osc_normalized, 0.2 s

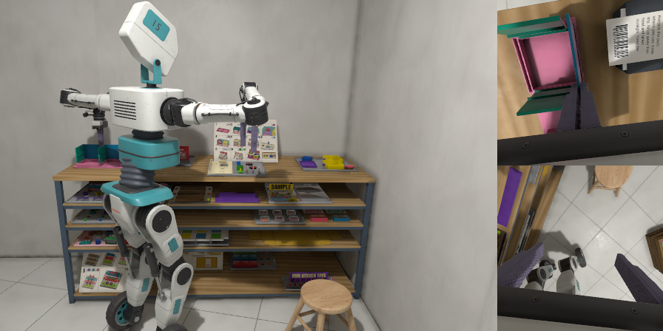R 348 -330 239, 0 0 -100, -48 -88 0, 128. L 175 711 104, 1 1 -100, 72 69 1, 3. Base. Camera -848 -1344 565, 74 62 -26, 65 -76 2

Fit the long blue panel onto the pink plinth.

[0.000, 0.000, 0.000, 0.000, 0.000, 0.000, -1.00, 0.000, 0.000, 0.000, 0.000, 0.000, 0.000, 0.59, 0.000, 0.000, 0.000]
